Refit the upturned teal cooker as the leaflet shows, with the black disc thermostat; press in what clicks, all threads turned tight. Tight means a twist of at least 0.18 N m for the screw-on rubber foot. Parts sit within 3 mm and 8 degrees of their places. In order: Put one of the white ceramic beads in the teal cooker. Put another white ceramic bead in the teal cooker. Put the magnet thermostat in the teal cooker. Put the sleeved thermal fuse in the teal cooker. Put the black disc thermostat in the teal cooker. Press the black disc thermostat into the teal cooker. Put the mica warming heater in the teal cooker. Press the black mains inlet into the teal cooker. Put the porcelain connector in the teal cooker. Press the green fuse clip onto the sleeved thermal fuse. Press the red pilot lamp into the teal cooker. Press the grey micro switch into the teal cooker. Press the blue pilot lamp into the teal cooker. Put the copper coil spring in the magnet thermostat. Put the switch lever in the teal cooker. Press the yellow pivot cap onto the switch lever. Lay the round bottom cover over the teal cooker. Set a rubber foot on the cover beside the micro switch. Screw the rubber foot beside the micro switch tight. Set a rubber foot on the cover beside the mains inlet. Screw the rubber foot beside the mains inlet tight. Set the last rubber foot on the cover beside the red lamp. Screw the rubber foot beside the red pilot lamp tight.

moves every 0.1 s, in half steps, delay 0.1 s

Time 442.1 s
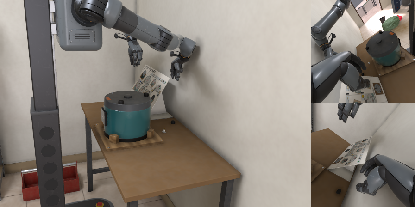C519 R533602654498600501471499596034t517522624i526572625m506572625r487541567e507535553 L470589679500600500447500585029t517476623i526430625m506431624r487460567e389490692

R502534499e502534499 L500532500e497534499
R500538500e500540500 L500540500e498540501
R500548500e498546501 L500550500e501546502
R500554500e497548502 L500554500e503548501
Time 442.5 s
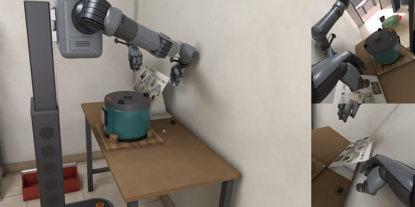C519 R533612654498600501471499596034t517522624i526572625m506572625r487541567e507545553 L470599679500600500447500585029t517476623i526430625m506431624r487460567e389500692

R500550500e498546501 L500550500502500499500e501546502
R500542500e499544498 L500542500e497542499
R500544500e500544500 L499542498e500542500
R499544498e500544500 L499544498e500544500
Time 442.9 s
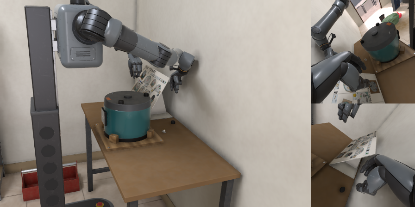C519 R533623654498600501471499596034t517522624i526572625m506572625r487541567e507555553 L470610679500600500447500585029t517476623i526430625m506431624r487460567e389510692

R500542500e499542498 L500544500e500544500
R500538500e501540497 L500540500e500540500
R500540500e500542500 L500540500e500540500
R502542499e500542500 L499542498e500542500
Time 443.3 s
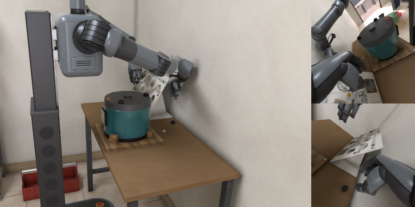C519 R533632654498600501471499596034t517522624i526572625m506572625r487541567e507565553 L470619679500600500447500585029t517476623i526430625m506431624r487460567e389519692

R500542500e500542500 L500540500e500542500
R500542500e501544497 L500540500e500544500
R500544500e499544498 L500544500e500544500
R500542500e501544497 L500544500e500544500
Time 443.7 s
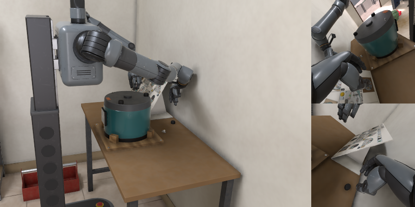C519 R533640654498600501471499596034t517522624i526572625m506572625r487541567e507572553 L470628679500600500447500585029t517476623i526430625m506431624r487460567e389526692

R500540500e501542497 L500540500e500544500
R500542500e502544499 L500542500e500544500
R499546498e500544500 L499544498e500544500
R500542500e499542498 L500542500e500544500
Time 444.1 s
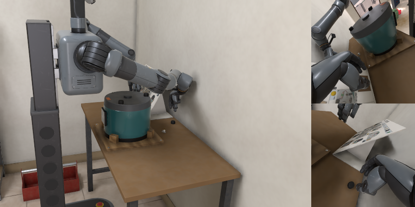C519 R533651654498600501471499596034t517522624i526572625m506572625r487541567e507584553 L470639679500600500447500585029t517476623i526430625m506431624r487460567e389538692

R500538500e501542497 L500538500e497540499
R500530500e504538495 L500530500e496538498
R500520500e504528495 L499520498e496528498
R500510500 L499510498
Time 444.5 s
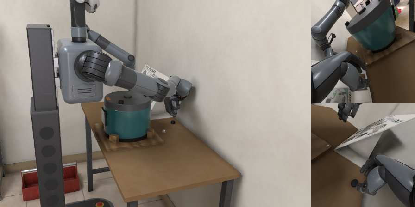C519 R533658654498600501472499596034t517522624i526572625m506572625r487541567e507591553 L470645679500600500447500585029t517476623i526430625m506431624r487460567e389545692

hold
hold
R499502498
hold
hold
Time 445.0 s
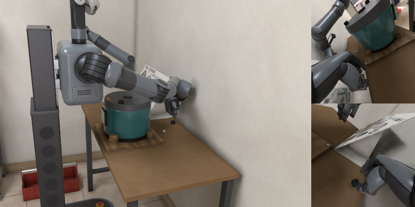C519 R533658654498600501471499596034t517522624i526572625m506572625r487541567e507592553 L470646679500600500447500585029t517476623i526430625m506431624r487460567e388547692

R500514500
R501526502
R501534502
R503538501502500499500
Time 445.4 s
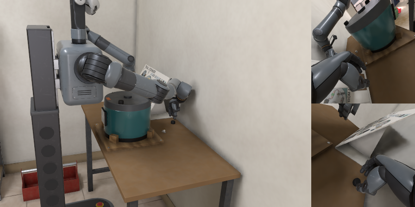C519 R533663654498600501471499596034t517522624i526572625m506572625r487541567e505594555 L470646679500600500447500585029t517476623i526430625m506431624r487460567e388547692

R502534499
R502526499
R500516500
R500508500
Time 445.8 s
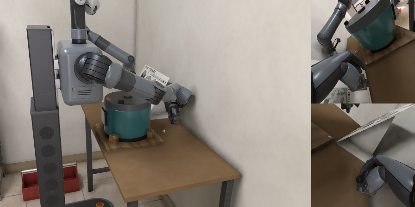C519 R533669654498600501471498596034t517522624i526572625m506572625r487541567e503596557 L470646679500600500447500585029t517476623i526430625m506431624r487460567e388547692

hold
hold
R500500500t500504500i500496500m500497500
Rt500506500i499494500m500495500
Ri499494500m500495500
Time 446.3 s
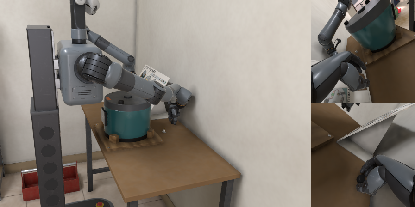C519 R533670654498600501471498596030t517524624i526570625m506571625r487541567e503596558 L470646679500600500447500585029t517476623i526430625m506431624r487460567e389547692

Rt500505500i499494500m500495500
Rt500504500i499494500m500495500
Rt500499500i500499500m500495500
Ri500500499m500494499
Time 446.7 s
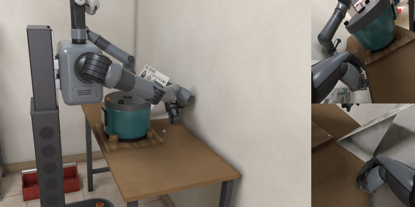C519 R533670654498600501471498596021t517527624i525565626m506565625r487541567e503596558 L470646679500600500447500585029t517476623i526430625m506431624r487460567e389547692

Rt501506499i500495499m500499499
Rt501514497i499492498m500498498r500500497
hold
Rt501513497m500496499r500500497
